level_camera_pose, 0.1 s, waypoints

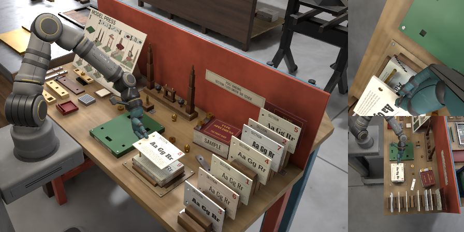R -76 789 925, 52 9 -85, -4 100 8, 0, tips 13 34 104, 18 44 105, 5 45 104. Base. Camera 1765, 2 60 80, 100 -3 0
R481697481552509415496600508000t500500500i500500500m500500500 B500500500

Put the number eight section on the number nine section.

R481701481553509415495600508001t505532481i498477487m500490494
